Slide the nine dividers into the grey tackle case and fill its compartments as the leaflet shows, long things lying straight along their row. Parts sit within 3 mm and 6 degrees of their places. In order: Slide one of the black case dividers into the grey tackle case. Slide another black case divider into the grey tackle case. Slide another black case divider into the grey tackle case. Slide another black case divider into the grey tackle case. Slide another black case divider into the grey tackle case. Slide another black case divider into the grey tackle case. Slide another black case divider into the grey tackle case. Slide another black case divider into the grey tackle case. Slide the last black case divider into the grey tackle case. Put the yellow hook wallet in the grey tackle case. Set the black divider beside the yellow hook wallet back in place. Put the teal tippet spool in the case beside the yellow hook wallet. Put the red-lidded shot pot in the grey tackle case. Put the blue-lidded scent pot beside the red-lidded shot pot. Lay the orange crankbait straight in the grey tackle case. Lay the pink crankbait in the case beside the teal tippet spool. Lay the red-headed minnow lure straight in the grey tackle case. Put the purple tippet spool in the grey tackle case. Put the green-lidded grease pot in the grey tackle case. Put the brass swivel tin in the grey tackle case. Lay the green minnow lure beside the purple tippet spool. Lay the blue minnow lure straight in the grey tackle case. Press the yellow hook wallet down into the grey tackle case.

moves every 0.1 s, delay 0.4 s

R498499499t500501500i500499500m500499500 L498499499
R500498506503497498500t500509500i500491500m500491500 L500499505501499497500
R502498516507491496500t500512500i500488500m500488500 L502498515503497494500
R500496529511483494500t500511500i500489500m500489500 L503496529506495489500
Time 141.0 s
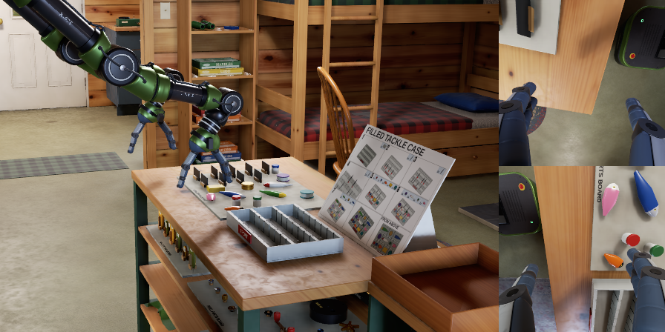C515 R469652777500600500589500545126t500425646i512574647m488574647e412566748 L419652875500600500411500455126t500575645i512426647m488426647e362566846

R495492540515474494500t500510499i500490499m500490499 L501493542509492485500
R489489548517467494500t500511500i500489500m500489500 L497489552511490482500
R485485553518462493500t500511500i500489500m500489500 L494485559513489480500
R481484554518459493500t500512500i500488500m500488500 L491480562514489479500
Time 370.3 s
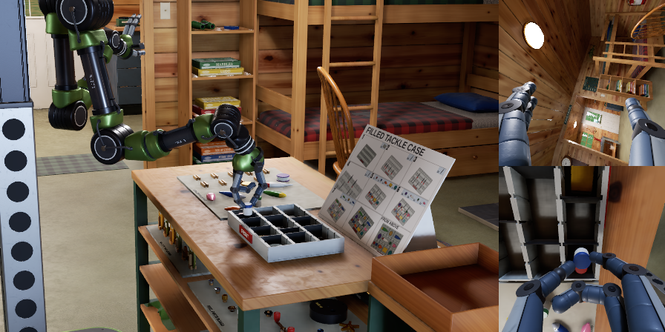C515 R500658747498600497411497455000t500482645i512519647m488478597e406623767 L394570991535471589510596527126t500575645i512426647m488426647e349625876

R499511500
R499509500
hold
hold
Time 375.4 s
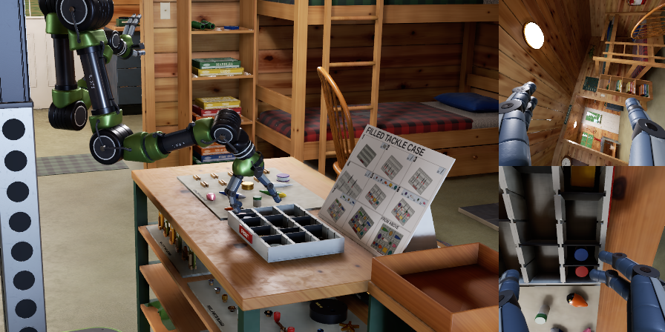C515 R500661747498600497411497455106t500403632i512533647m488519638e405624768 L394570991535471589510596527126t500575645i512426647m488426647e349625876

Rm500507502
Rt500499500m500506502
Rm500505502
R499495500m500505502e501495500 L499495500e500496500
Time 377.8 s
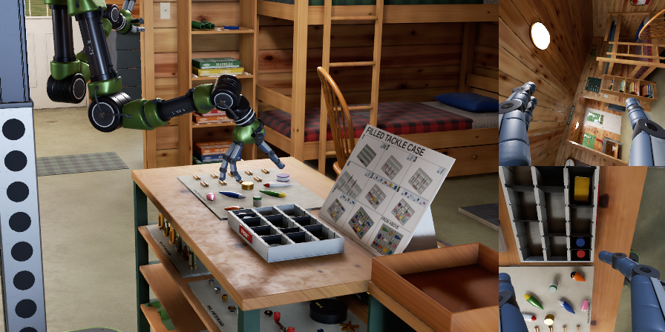C515 R500638747498600497411497455126t500396626i512533647m488571647e405601768 L394547991535471589510596527126t500575645i512426647m488426647e349602875

B475457500
B473453500
R499500495501500500500 B475455500
B480464500
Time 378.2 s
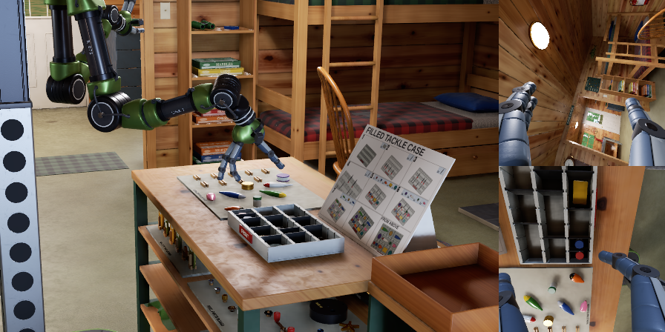C515 R499638744498600497411496455126t500396626i512533647m488574647e405601764 L394548989535472589510596527126t500575645i512426647m488426647e349602872

B487478500
hold
hold
hold
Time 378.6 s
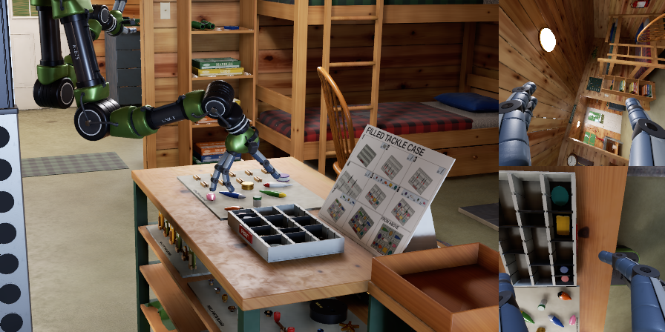C515 R495639720498600498411497455126t500396626i512533647m488574647e402601744 L390546963535470589511595528126t500575645i512426647m488426647e345602851

hold
R499501494
hold
hold
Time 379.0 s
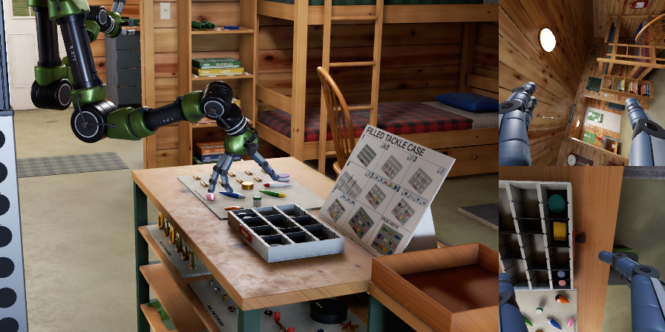C515 R495638717498600498411497455126t500396626i512533647m488574647e400601738 L389547961535471589511596527126t500575645i512426647m488426647e345602846

hold
hold
hold
hold
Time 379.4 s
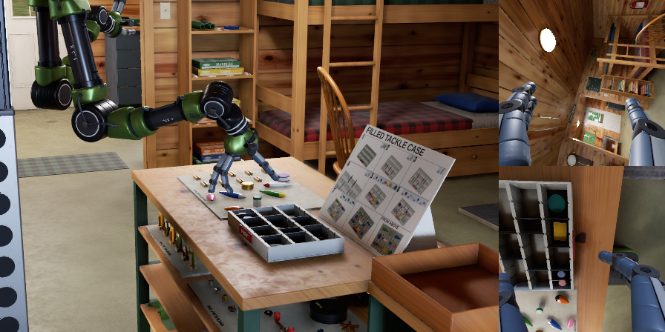C515 R495638717498600498411497455126t500396626i512533647m488574647e401601738 L390547961535471589510596527126t500575645i512426647m488426647e345602846

hold
hold
R498498510502493500500
R497496524503485500500
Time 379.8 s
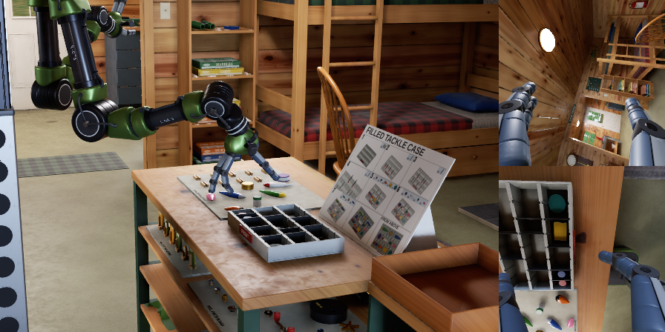C515 R495638718498600497411497455126t500396626i512533647m488574647e401601738 L390547962535471589510596527126t500575645i512426647m488426647e345602846

R495498543505474500500
R492501557507466501500
R491506567509459503500
R491510573510455504500
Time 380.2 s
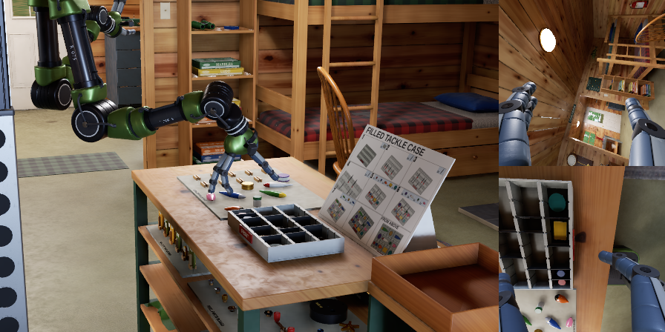C515 R495638719498600498412497452126t500396626i512533647m488574647e401601738 L390547961535471589510596527126t500575645i512426647m488426647e345602846

R491515576510453505500
R491518577509452506500
R491522578508452507500
R491525578507452508500
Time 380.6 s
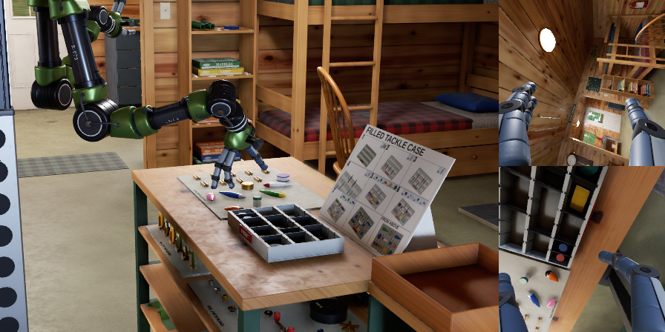C515 R493639737496600504436500423126t500396626i512533647m488574647e401601739 L390547961535471589510596527126t500575645i512426647m488426647e345602846

R491528577506453509500
R492529573505456509500
R493528562504463508500
R494525549503471506500
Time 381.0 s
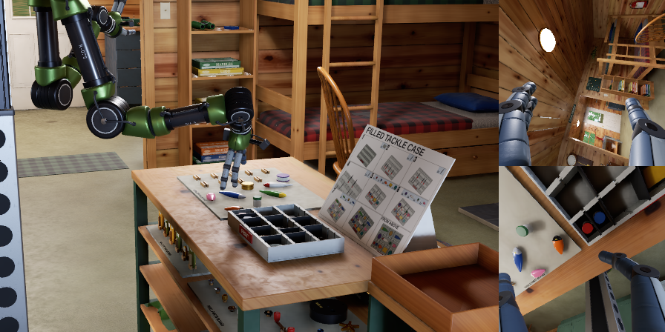C515 R490645762485599508484505401126t500396626i512533647m488574647e408599742 L390547961535471589510596527126t500575645i512426647m488426647e345602846

R495517530502482504500
hold
hold
hold
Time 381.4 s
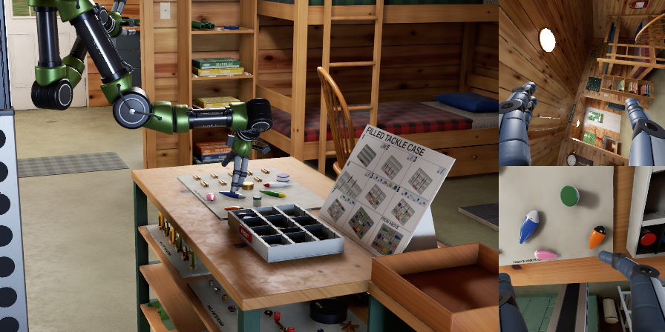C515 R488655784473596503530511405126t500396626i512533647m488574647e422594749 L390547961535471589510596527126t500575645i512426647m488426647e345602846

hold
hold
hold
hold
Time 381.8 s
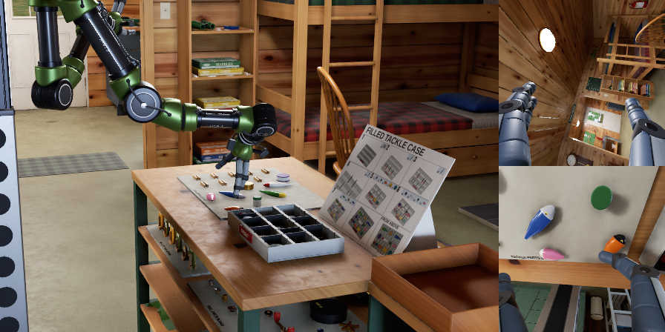C515 R487658790470596500540513409126t500396626i512533647m488574647e428591754 L390547961535471589510596527126t500575645i512426647m488426647e344602845

hold
hold
hold
hold
hold
